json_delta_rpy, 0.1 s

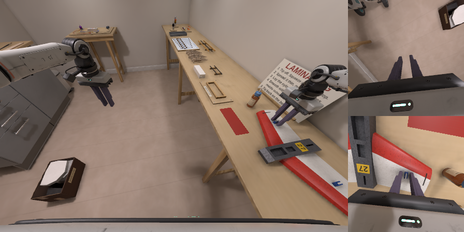R 523 -529 40, 0 0 -100, 98 20 0, 26. L 593 339 98, 0 0 -100, 12 99 0, 26. Base. Head 0 49. Camera 148 0 505, 66 0 -75, 0 -100 0

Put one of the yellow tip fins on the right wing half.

{"right": {"position": {"x": -1.0, "y": 1.0, "z": 6.0}}}
